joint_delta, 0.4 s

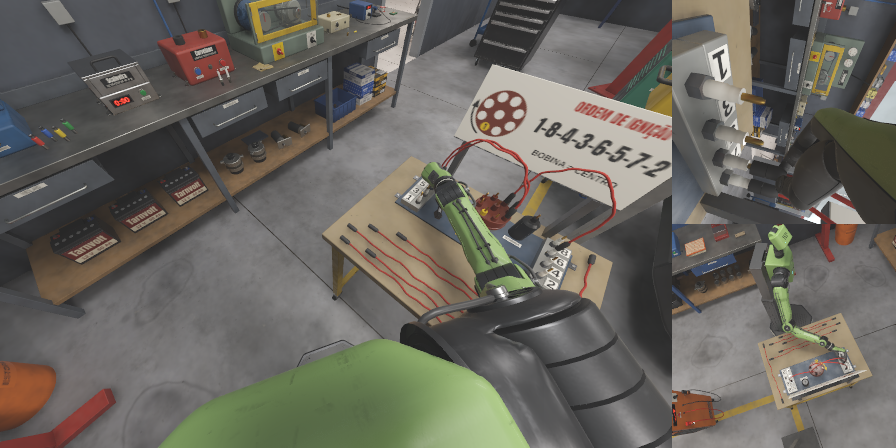R joints 11 41 71 -19 -30, 585 -576 118, 39 -82 -42, 91 42 4, 0, tips 13 43 121, 15 63 126, 6 44 66, -10 42 57. Torso joints 775. Base. Head -18 56. Camera 115 -18 699, 53 -18 -83, -31 -95 0

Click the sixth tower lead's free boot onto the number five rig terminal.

R488500463535504501t508535478i511451469m500500498r500500499 T499 B500500500
